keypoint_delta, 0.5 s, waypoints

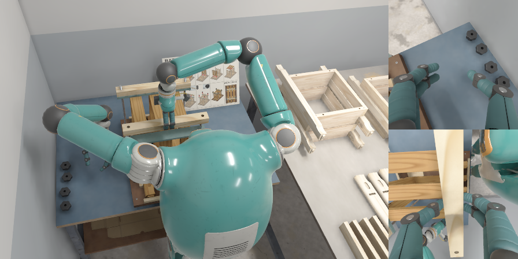R -41 959 851, 0 100 -1, 25 -1 -97, 30, tips 0 -24 145, 12 23 146, -12 24 147. L -345 1232 825, -17 83 -54, -96 0 29, 53, tips 0 36 145, 12 -35 146, -12 -34 147. Base. Camera 1360, 5 76 65, 100 -7 0

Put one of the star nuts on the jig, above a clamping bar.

R498515503502500483495500511t500524490i500483494m500481493 L457514501495501502503501500t500500500i500499500m500500500 B500500500
